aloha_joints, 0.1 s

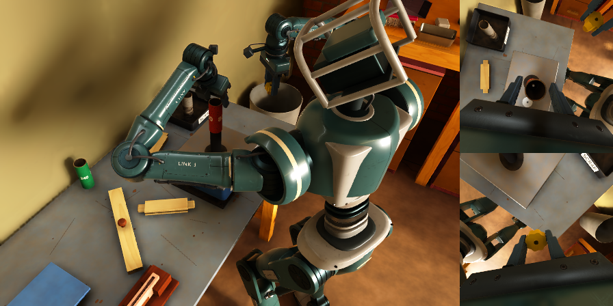R joints 102 24 -75 108 -73 105 -168, 363 -49 297, 0 1 -100, 97 -24 0, 37. L joints 91 57 -59 123 -74 90 5, 382 152 320, 20 -39 -90, -90 -43 -1, 55. Torso joints 383. Base. Camera -364 644 991, 57 -42 -71, -58 -82 2
[1.585, 0.989, -1.032, 2.143, -1.298, 1.572, 0.090, 0.50, 1.773, 0.419, -1.307, 1.892, -1.279, 1.827, -2.932, 0.33, 0.383, 0.000, 0.000, 0.000]

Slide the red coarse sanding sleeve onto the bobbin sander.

[1.671, 0.908, -1.043, 2.069, -1.259, 1.701, 0.131, 0.50, 1.773, 0.419, -1.306, 1.892, -1.278, 1.826, -2.932, 0.01, 0.383, 0.000, 0.000, 0.000]
